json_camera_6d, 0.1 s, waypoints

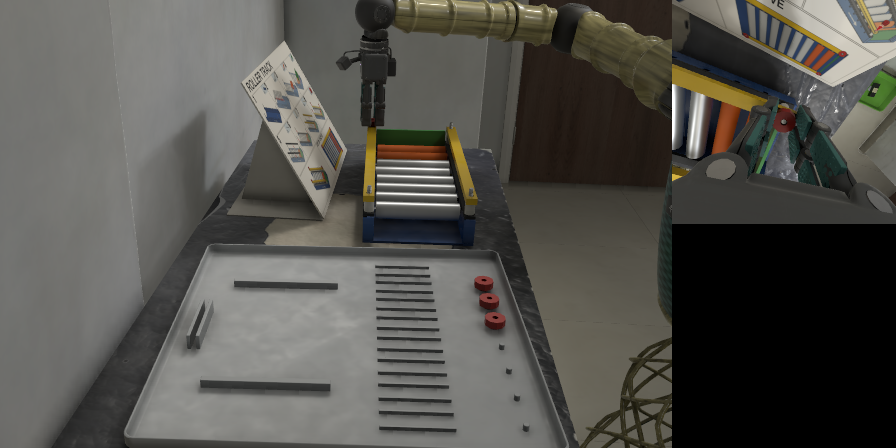R 83 -247 1667, 0 91 41, -3 -41 91, 25. Base. Camera 1335, 1 -91 -41
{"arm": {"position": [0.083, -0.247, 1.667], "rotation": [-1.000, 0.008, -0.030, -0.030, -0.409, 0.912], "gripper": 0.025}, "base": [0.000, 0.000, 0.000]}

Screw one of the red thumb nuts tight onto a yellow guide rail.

{"arm": {"position": [0.084, -0.247, 1.666], "rotation": [-0.921, -0.161, 0.355, 0.390, -0.376, 0.841], "gripper": 0.000}, "base": [0.000, 0.000, 0.000]}
